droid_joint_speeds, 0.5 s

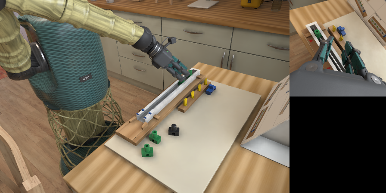R joints 133 6 67 122 69 33 80, 531 301 124, 37 57 -73, 84 -55 -1, 37. Torso joints 450. Base. Camera 1089 -270 587, -67 45 -59, 60 79 -8

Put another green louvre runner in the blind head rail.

[0.03, 0.35, -0.21, 0.13, -0.03, -0.01, -0.09, 0.67, 0.000, 0.000, 0.000, 0.000]
